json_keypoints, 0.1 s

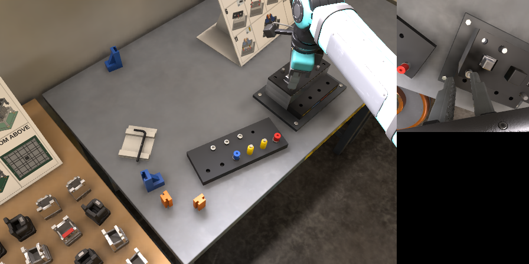R 587 -437 127, 0 -1 -100, 42 -91 1, 22. Camera 428 200 823, 32 -44 -84, -81 -59 0
{"arm": {"points": [586.7, -435.6, 247.4, 578.3, -417.5, 127.2, 595.9, -455.5, 127.5]}}

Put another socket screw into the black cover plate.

{"arm": {"points": [596.1, -398.6, 252.8, 581.5, -384.9, 132.6, 611.9, -413.6, 132.9]}}
